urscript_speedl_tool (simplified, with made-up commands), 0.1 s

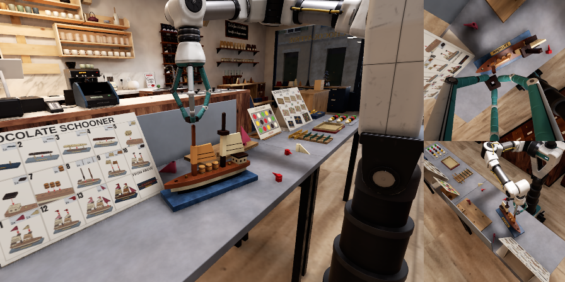R -60 119 623, -1 100 -1, 90 1 -44, 27, tips 0 -21 199, 13 8 197, -20 12 199. Base. Camera 386, -1 30 95, 100 3 0

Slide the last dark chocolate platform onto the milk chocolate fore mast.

speedl(in_tool([0.026, -0.010, 0.001, 0.02, -0.05, -0.05]), a=5)
rq_move(238)
set_thumb([0.000, 0.000, 0.000])
set_index([0.000, 0.000, 0.000])
set_middle([0.000, 0.000, 0.000])
set_base([0.000, 0.000, 0.00])
